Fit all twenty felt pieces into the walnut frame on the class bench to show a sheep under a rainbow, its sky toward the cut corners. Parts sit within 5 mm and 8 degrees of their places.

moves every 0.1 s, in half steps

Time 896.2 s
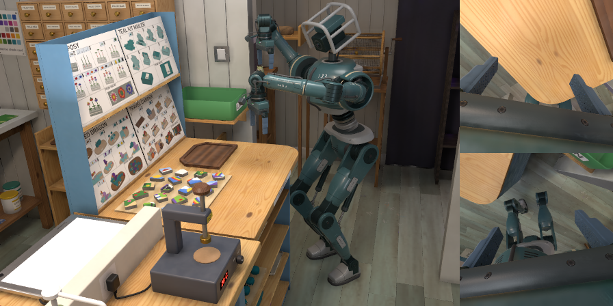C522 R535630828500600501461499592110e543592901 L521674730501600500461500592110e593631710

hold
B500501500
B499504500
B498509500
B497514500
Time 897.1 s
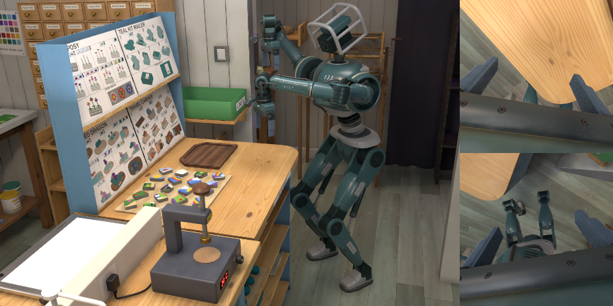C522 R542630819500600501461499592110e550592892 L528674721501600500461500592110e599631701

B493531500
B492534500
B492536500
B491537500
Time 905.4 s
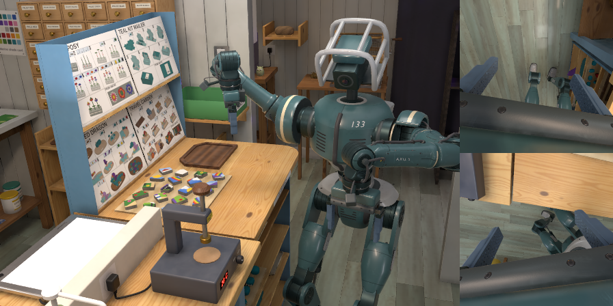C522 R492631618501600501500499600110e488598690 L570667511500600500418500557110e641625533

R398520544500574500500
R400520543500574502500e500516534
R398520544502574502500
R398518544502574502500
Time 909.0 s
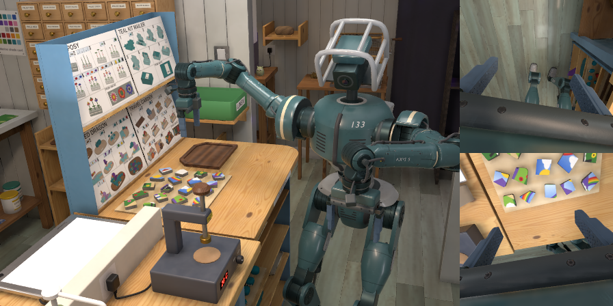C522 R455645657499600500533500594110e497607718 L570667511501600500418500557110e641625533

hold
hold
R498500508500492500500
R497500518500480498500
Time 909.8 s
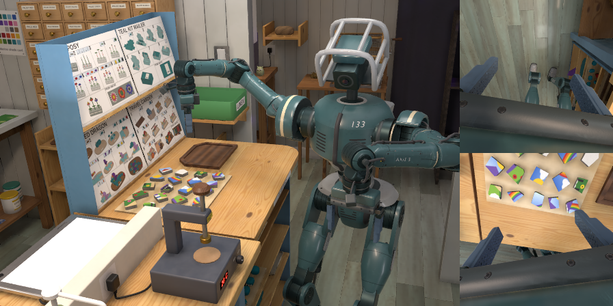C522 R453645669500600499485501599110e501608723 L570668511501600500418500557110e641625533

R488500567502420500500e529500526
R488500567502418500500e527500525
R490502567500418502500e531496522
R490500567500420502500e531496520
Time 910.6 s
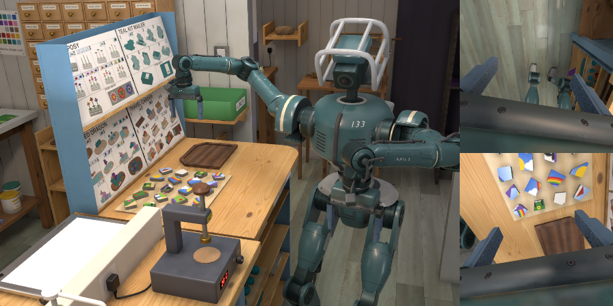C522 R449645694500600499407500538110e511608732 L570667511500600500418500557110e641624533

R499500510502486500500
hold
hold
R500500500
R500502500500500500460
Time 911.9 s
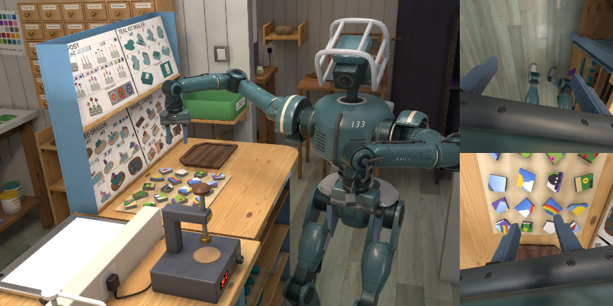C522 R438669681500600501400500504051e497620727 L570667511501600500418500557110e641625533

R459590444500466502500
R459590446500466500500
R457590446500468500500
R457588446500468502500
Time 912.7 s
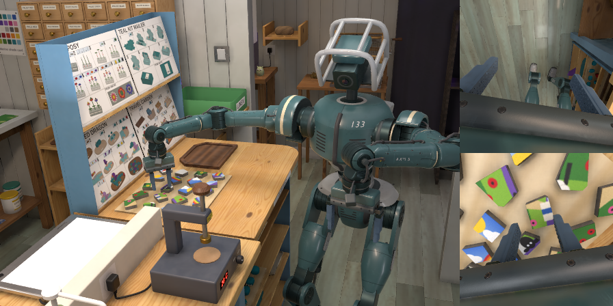C522 R422703660500600501408501461051e479653707 L570667511501600500418500557110e641625533

R492514492
hold
hold
R500498500500500500500
hold
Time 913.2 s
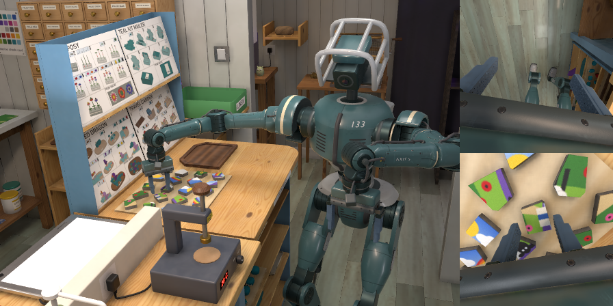C522 R421706659500600501409500458051e478655706 L570667511501600500418500557110e641625533

R500502500
R502512502
R502522502
R500526502
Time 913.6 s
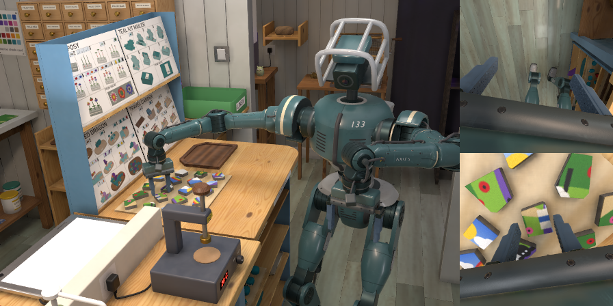C522 R421709659500600502409500458051e479655706 L570667511501600500418500557110e641625533

R500528500
R500522500
R500512500
R500506500
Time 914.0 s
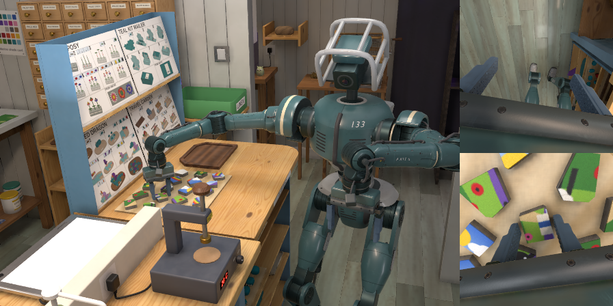C522 R421713659499600501409500458051e479656706 L570667511501600500418500557110e641625533

hold
hold
R500500500500500500485
hold
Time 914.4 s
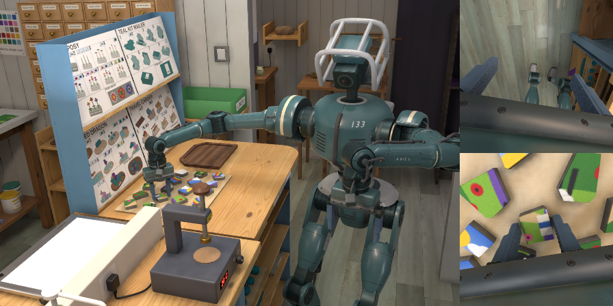C522 R421713659500600501409500458045e479657706 L570667511501600500418500557110e641625533

hold
hold
hold
hold
hold
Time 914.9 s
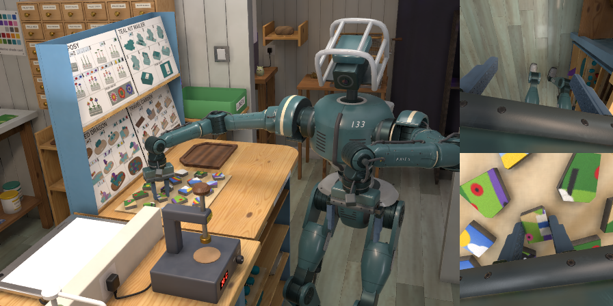C522 R421713659500600501409500458038e479657706 L570667511501600500418500557110e641625533

R500488500500500500497
R502474502
R505456514500502500500
R512446529500504500500
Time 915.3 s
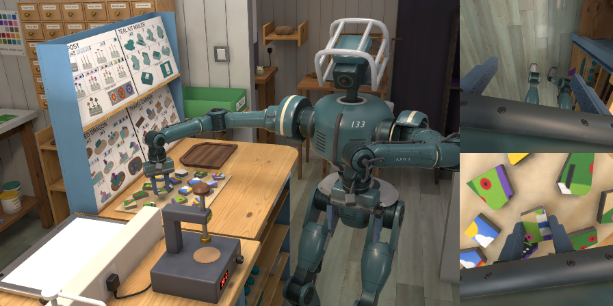C522 R422706661499600501409500459038e479654708 L570667511501600500418500557110e641625533

R523456557500510500500
R534476578500514500500
R543488596500516498500
R548490608500518498500e562380545
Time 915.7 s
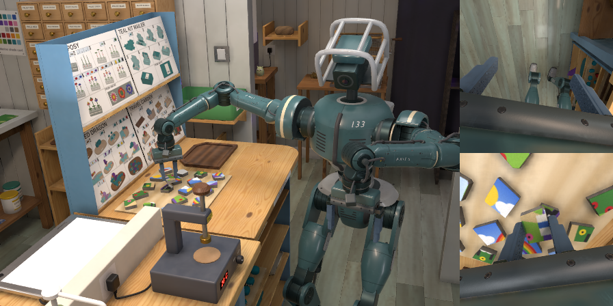C522 R430701679500600502405500469038e487629719 L570667511501600500418500557110e641625533

R548492614498520500500
R546494616498522500500
R546494614500520498500
R546496612502520498500
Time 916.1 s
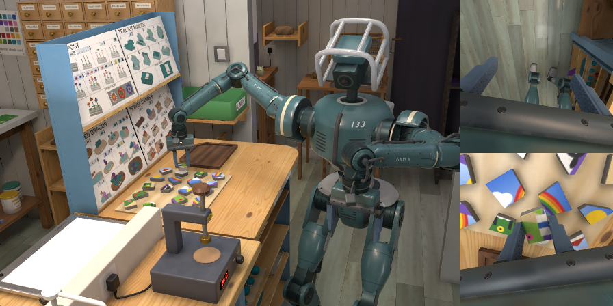C522 R440699704499600501401500484038e501613727 L570667511501600500418500557110e641625533

R548498612502520500500
R548498612500518500500
R546500614500518498500
R546502614500520498500
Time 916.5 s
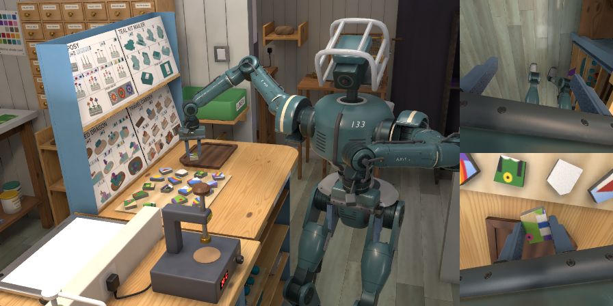C522 R451699728500600501400500499038e515609734 L570667511500600500418500557110e641625533

R546502612502520500500
R546502614502520500500e543498518
R546504612502520500500e537504518
R546506612500520500500e535514520
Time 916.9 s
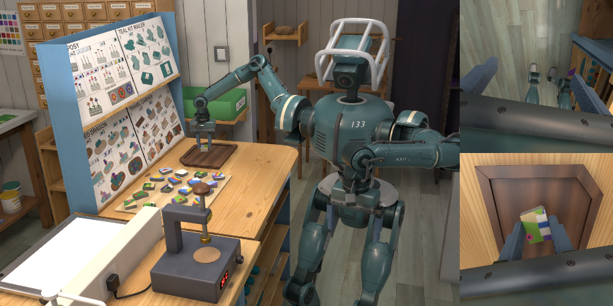C522 R462700753500600501401499514038e525609739 L570667511500600500418500557110e641625533

R546508614500520500500e529522520
R546508614502520500500
R542510602502518500500
R537512590500516500500
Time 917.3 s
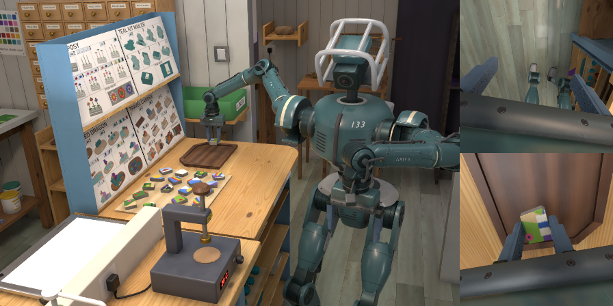C522 R472702776500600501404499528038e531615743 L570667511500600500418500557110e641625533

R526514565500512500500
R516514539
R507510518502502498500
hold
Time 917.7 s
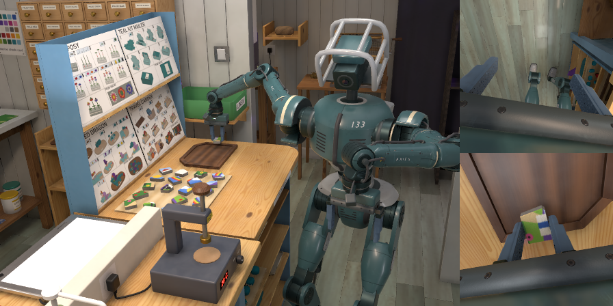C522 R475705784500600501405500532038e532620745 L570667511501600500418500557110e641625533

hold
hold
R500506496500502502500
R500514494
R502516496
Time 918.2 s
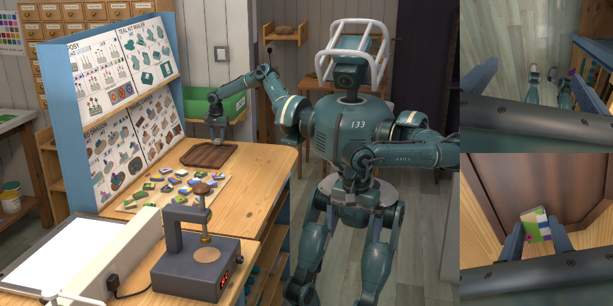C522 R475706783500600501406499533038e532620746 L570667511501600500418500557110e641625533

R500516498
R500518500
R498518500e490506501
R500516502
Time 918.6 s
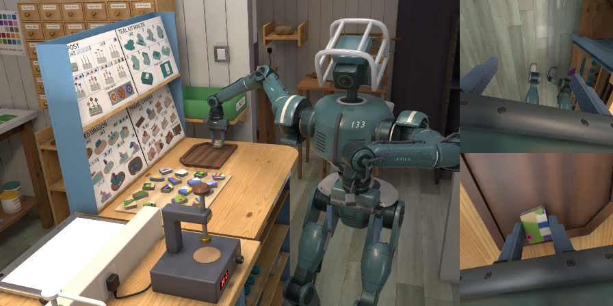C522 R475710783500600501406499533038e531622746 L570667511501600500418500557110e641625533

R500512502
R502508502
R500506500500500500510
hold
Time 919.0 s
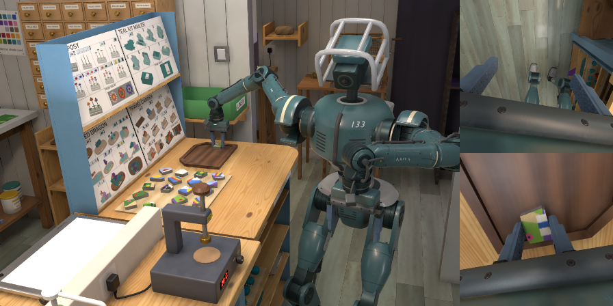C522 R475712783500600501406499533038e530623746 L570667511501600500418500557110e641625533

R500502500
hold
hold
hold
R500486500
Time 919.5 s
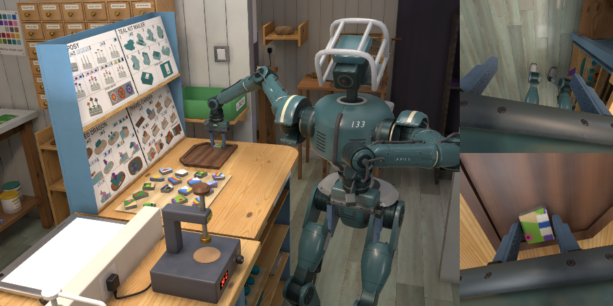C522 R475712783500600501406499533048e530623746 L570667511501600500418500557110e641625533

R500472498
R499464486
R496462470
R495472440500496500500
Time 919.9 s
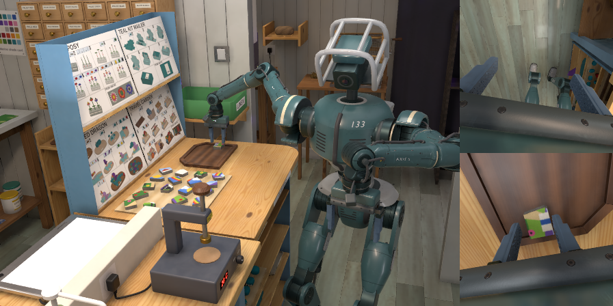C522 R474705780500600501406499533048e532618745 L570667511501600500418500557110e641625533

R491482410500494500500e503446478
R488488388500494498500
R487490379500494498500
R487492375500494500500
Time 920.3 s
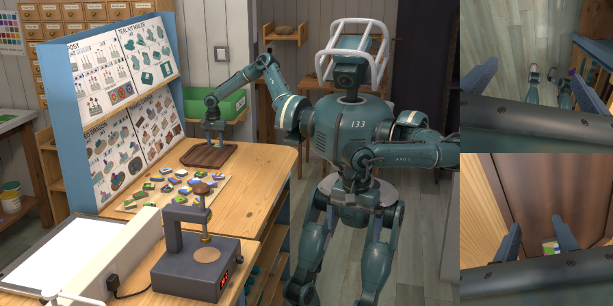C522 R472702757500600502404499529048e532606739 L570667511501600500418500557110e641625533

R487494373498494500500
R487494373498492500500e472466467
R485496373498492500500e464468464
R485498373500494500500
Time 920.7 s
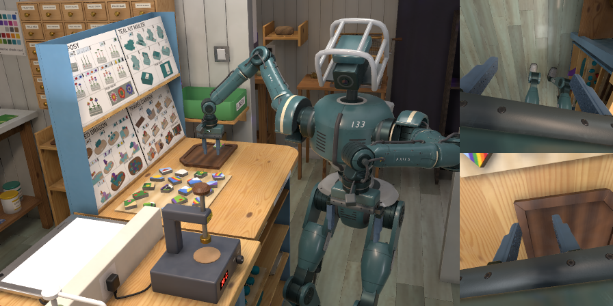C522 R468701730499600502403499524048e526598732 L570667511501600500418500557110e641625533

R485498375500494500500
R487500375498494500500
R487502375498492500500
R485502377498492500500e442500461
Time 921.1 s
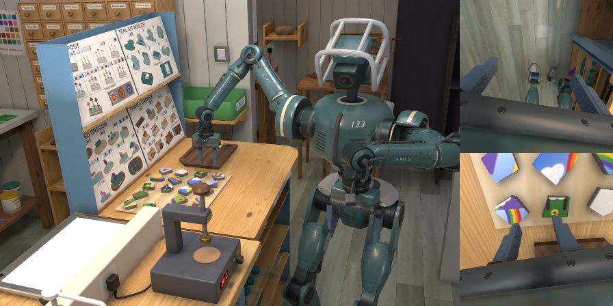C522 R465701702499600502402499519048e515596725 L570667511501600500418500557110e641625533

R485502375498494500500e436506457
R485504375498494500500e434514458
R485506375498494500500e432524458
R483508375500494500500e429534454
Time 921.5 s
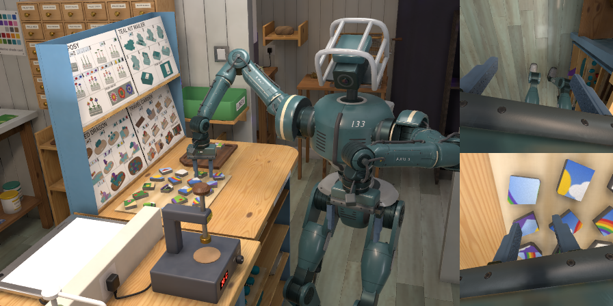C522 R462702674499600502401499513048e501598715 L570667511501600500418500557110e641624533

R483508377500494500500e431540452
R484508387498494500500e437542451
R487510401498494500500e447538451
R490512430e462530458
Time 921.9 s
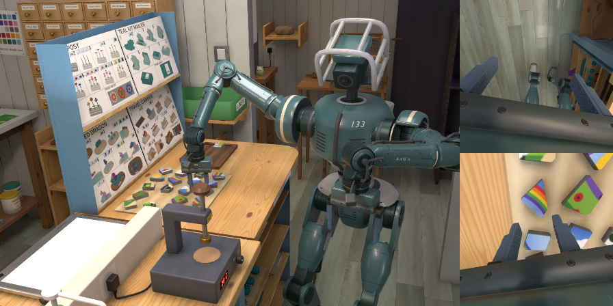C522 R459704649500600502400500509048e487607704 L570667511501600500418500557110e641625533

R492514456
R495508480
hold
hold
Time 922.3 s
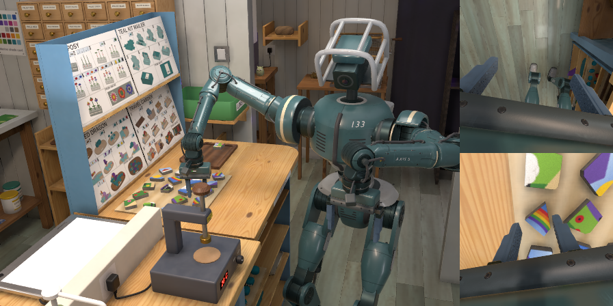C522 R458706644500600502400500508048e484609700 L570667511501600500418500557110e641625533

R500500500
R500502500
R500512500500498500500
R500520500
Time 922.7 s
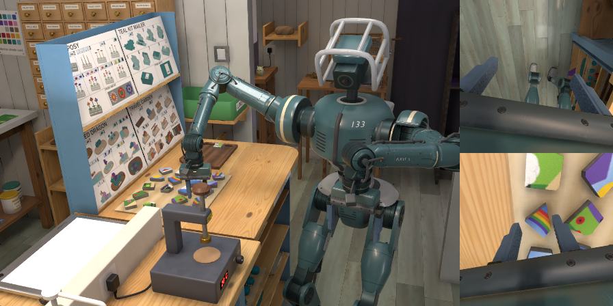C522 R458708644500600502400500507048e483610699 L570667511501600500418500557110e641625533

R500526498
R500528498
R500520500
R500512502
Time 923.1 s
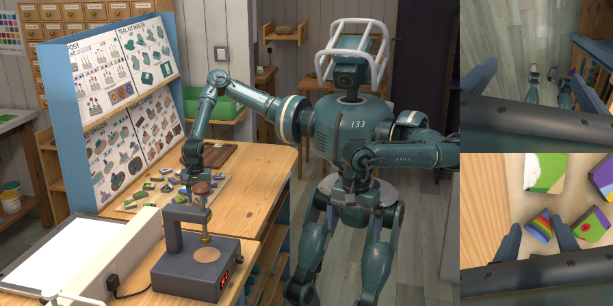C522 R458713643500600502400500507048e482613698 L570667511501600500418500557110e641625533

R500506500
hold
hold
R500498500498500502486
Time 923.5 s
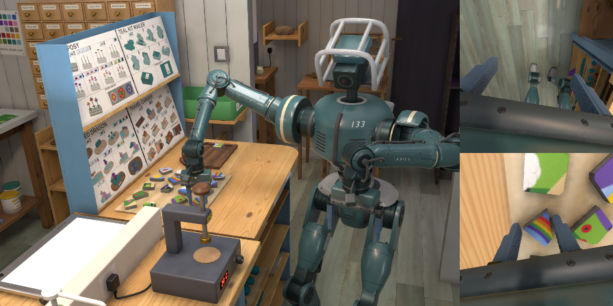C522 R458713643499600501400499507047e481613698 L570667511501600500418500557110e641625533

hold
R500500500500500500500
hold
hold
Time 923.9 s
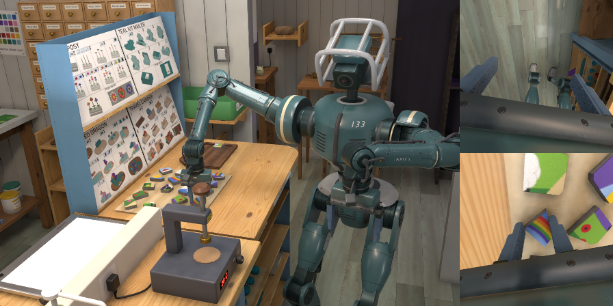C522 R458713643499600501400499507036e481613698 L570667511501600500418500557110e641625533

hold
R500502500500500500496
hold
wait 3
R500490500500500500496
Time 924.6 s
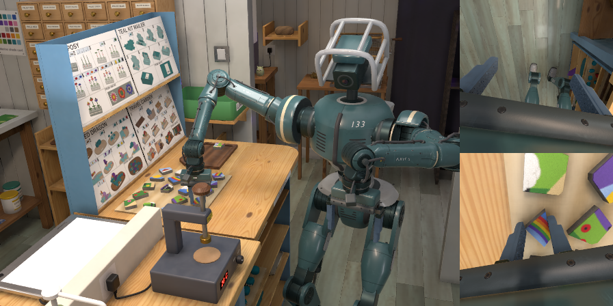C522 R458713643499600501400499507034e481613698 L570667511501600500418500557110e641625533

R500476504
R501458514500502500500
R500446528500506500496e530468528
R499458556500512500500e538466538
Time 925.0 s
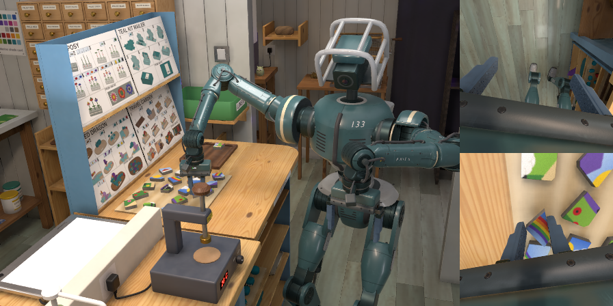C522 R457703648498600501401498511032e486608703 L570667511501600500418500557110e641625533

R498476582502516498500e545468546
R498488602502520498496e553466549
R498492614502524500500e559466545
R498492618502524500500e558468541
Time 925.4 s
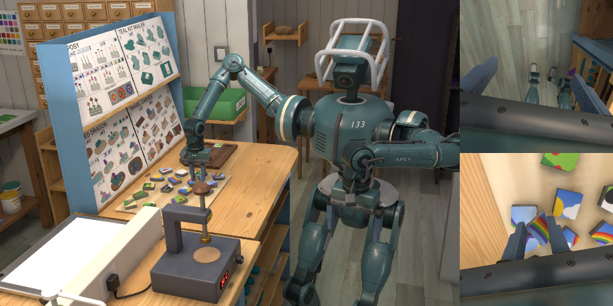C522 R457700671499600501404499527031e497601713 L570667511501600500418500557110e641625533

R496494618502524500506e554474537
R496496618502524500500e550482533
R496496620502524500500e548488531
R496496618500524500500e542494530
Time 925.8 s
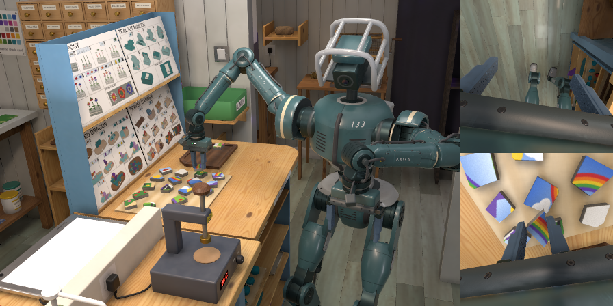C522 R457699697499600501410499544031e508597721 L570667511501600500418500557110e641625533

R496498620500526500500
R496500620502526500500
R496500618502524500500
R496502618502524500500
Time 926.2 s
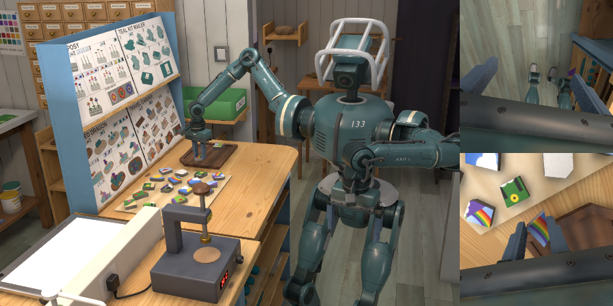C522 R456699724499600501420499560031e516599728 L570667511501600500418500557110e641624533

R496502618500524500500
R496504618500524500500
R496506620502526500500e501528520
R496506618502526500500e493532516
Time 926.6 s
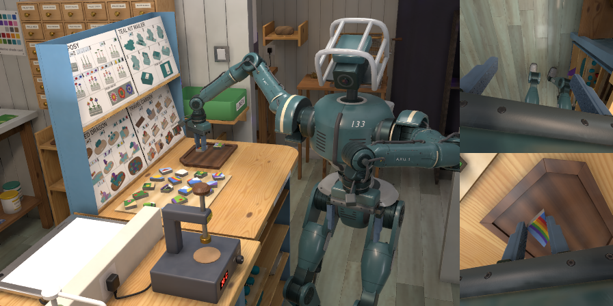C522 R456700750500600501433499575031e518605734 L570667511500600500418500557110e641624533

R494506618502524500500
R494508620502524500500
R496510618500524500500
R496510606500522502500
